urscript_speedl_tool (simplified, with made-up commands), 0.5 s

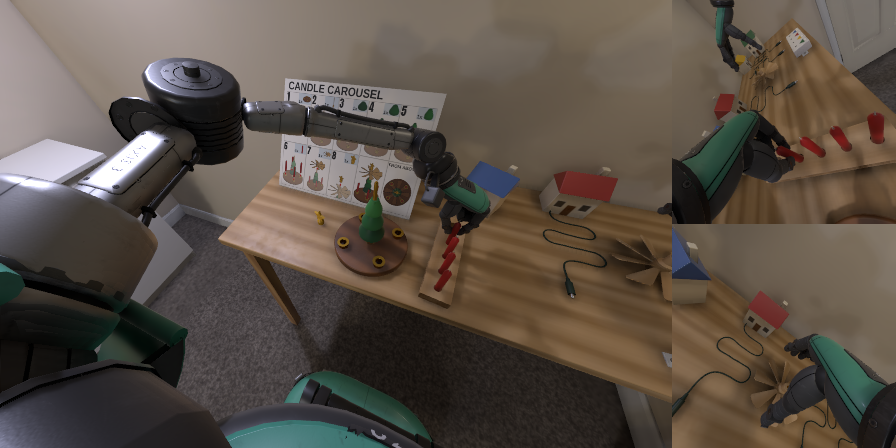R 588 340 237, 0 100 0, 38 0 92, 96, tips 15 -12 123, 21 106 124, 4 107 125, -13 107 122, -28 104 102. L 243 402 308, 5 100 -1, -97 6 22, 2, tips 15 -33 124, 16 -56 126, 6 -44 71, -10 -40 62, -21 -39 57. Base. Head 23 42. Camera 472, -4 76 64, 100 6 0

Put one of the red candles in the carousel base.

right: speedl(in_tool([0.000, 0.000, 0.000, 0.00, 0.00, 0.00]), a=5)
right: rq_move(0)
right: set_thumb([0.000, 0.000, 0.000])
right: set_index([0.000, 0.000, 0.000])
right: set_middle([0.000, 0.000, 0.000])
right: set_ring([0.000, 0.000, 0.000])
right: set_little([0.000, 0.000, 0.000])
left: speedl(in_tool([0.001, -0.003, -0.059, 0.00, 0.00, 0.00]), a=5)
left: rq_move(254)
left: set_thumb([0.000, 0.000, 0.000])
left: set_index([0.001, 0.003, 0.000])
left: set_middle([0.000, 0.000, -0.008])
left: set_ring([0.000, -0.001, -0.005])
left: set_little([-0.001, -0.001, -0.007])
set_base([0.000, 0.000, 0.000])
set_head([0.00, 0.00])
